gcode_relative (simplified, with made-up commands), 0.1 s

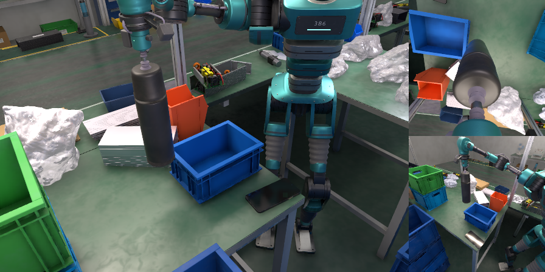R 487 -417 1158, -2 -1 -100, 92 -39 -1, 0. Camera 1118 -160 1447, -80 -17 -58, -17 98 -5

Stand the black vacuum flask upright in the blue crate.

G91 G1 X-4.3 Y8.6 Z3.1 A0.0 B0.0 C3.5 S0.0
